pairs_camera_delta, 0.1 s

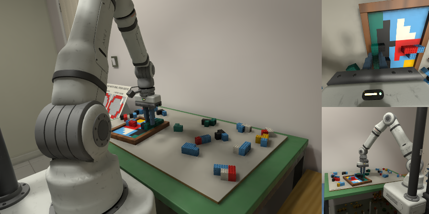R -47 64 895, 8 96 27, -79 -10 60, 18. Base. Camera 363, -8 -96 -27

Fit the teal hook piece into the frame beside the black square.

position x=+1 y=+6 z=+2 grip=-7 | base forward=+0 left=+0 turn_left=+0.0
